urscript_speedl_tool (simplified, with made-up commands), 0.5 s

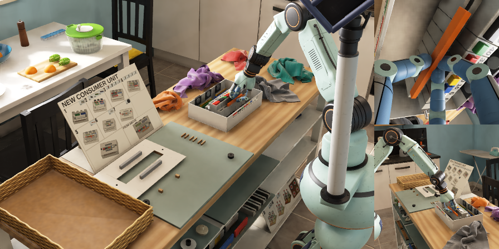R 218 994 1770, -31 92 23, -71 -39 59, 5, tips 0 -15 146, 7 5 147, -5 5 147. Base. Camera 1074, 0 54 84, 100 0 0

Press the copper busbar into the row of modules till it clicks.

speedl(in_tool([0.001, -0.003, -0.001, 0.00, 0.00, 0.00]), a=5)
rq_move(255)
set_thumb([0.000, -0.009, 0.006])
set_index([0.016, 0.010, 0.009])
set_middle([-0.020, 0.012, 0.008])
set_base([0.000, 0.000, 0.000])
